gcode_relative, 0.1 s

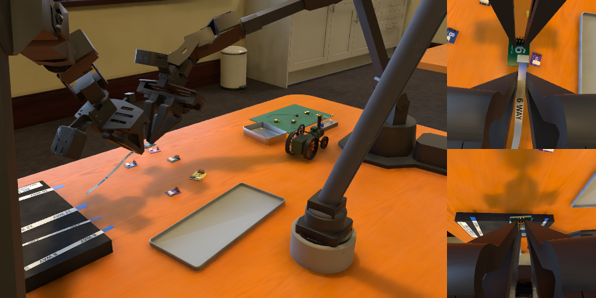R 363 17 857, -2 67 -74, -100 -2 1, 7. L 359 58 843, -7 -50 -86, -100 0 8, 6. Camera -223 553 1182, 55 -72 -41, -79 -61 1

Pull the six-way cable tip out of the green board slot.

T1 G91 G1 X1.5 Y-1.0 Z0.0 A0.0 B0.0 C0.0 S2.4
T2 G91 G1 X2.4 Y7.9 Z-1.7 A0.2 B0.0 C0.3 S1.3
